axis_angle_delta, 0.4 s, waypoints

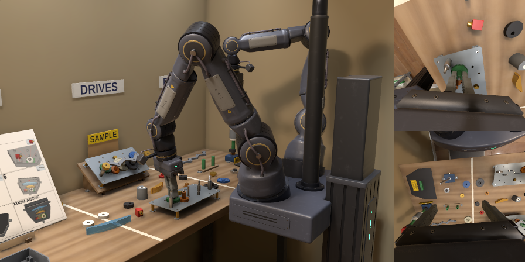R 356 -125 301, 0 0 -100, 0 100 0, 110. L 314 276 64, -6 -16 -99, 94 -35 0, 13. Camera -516 1254 524, 59 -78 -20, -80 -60 0

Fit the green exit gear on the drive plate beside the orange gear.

right position: 0.0 0.0 0.0; rotation: 0.32 -0.95 0.02 0.1
left position: 0.0 0.0 -0.5; rotation: -0.34 0.87 0.36 0.1; gripper: 2.3
